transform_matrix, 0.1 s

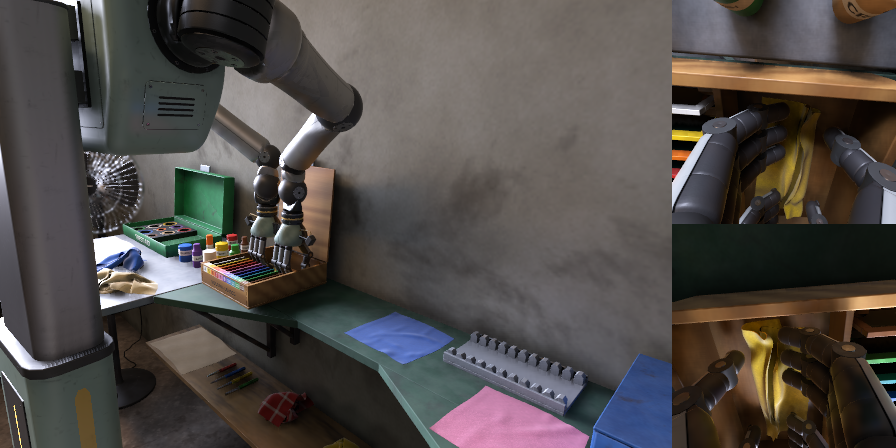R 486 77 32, -2 0 -100, -100 8 2, 34, tips 0 -47 145, 23 4 144, 0 4 144, -23 4 144. L 496 192 32, -2 0 -100, 100 -9 -2, 34, tips 0 47 145, 23 -4 144, 0 -4 144, -23 -4 144. Base. Camera -295 -742 454, 74 63 -24, 65 -76 2
right matrix: -0.080 -0.997 -0.019 0.486 -0.997 0.080 0.003 0.077 -0.002 0.019 -1.000 0.032; gripper: 0.034; thumb: 0.000 -0.047 0.145; index: 0.023 0.004 0.144; middle: 0.000 0.004 0.144; ring: -0.023 0.004 0.144
left matrix: 0.086 0.996 -0.020 0.496 0.996 -0.086 0.002 0.192 0.000 -0.020 -1.000 0.032; gripper: 0.034; thumb: 0.000 0.047 0.145; index: 0.023 -0.004 0.144; middle: 0.000 -0.004 0.144; ring: -0.023 -0.004 0.144
base: 0.000 0.000 0.000

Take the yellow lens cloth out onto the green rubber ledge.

right matrix: -0.084 -0.996 -0.008 0.487 -0.996 0.084 0.007 0.076 -0.006 0.008 -1.000 0.029; gripper: 0.033
left matrix: 0.087 0.996 -0.004 0.496 0.996 -0.087 -0.001 0.192 -0.001 -0.004 -1.000 0.028
